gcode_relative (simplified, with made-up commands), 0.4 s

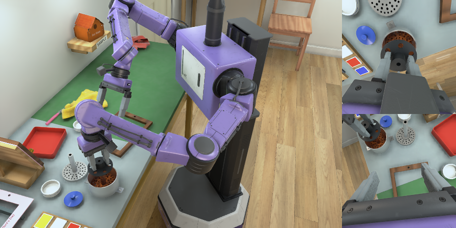R 473 26 190, 44 33 -83, 59 -80 0, 94. L 564 204 122, 0 0 -100, -98 -22 0, 37. Base. Camera 621 914 877, -31 -71 -63, -92 40 1

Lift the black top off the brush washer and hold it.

T2 G91 G1 X0.3 Y0.1 Z-0.2 A0.1 B0.0 C-46.7 S36.6
